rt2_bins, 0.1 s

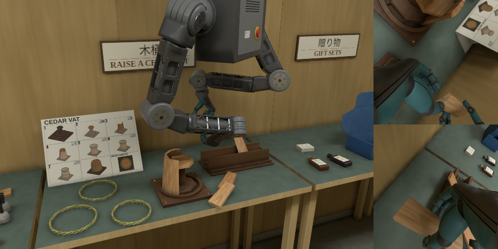R 196 -146 212, 31 26 -91, -59 -70 -40, 49, tips 15 6 124, 24 70 125, 6 70 125, -10 43 56. L 124 -67 201, 74 -67 5, -30 -27 92, 26, tips 15 -27 125, 23 -68 125, 6 -67 125, -10 -40 66. Base. Camera -464 1096 692, 48 -81 -33, -86 -51 -1

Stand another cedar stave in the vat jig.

0 128 128 128 128 128 128 163 128 128 128 128 128 128 128 128 128 128 128 128 130 127 128 128 128 128 188 128 128 128 128 128 128 128 128 128 128 128 128 128 128 128
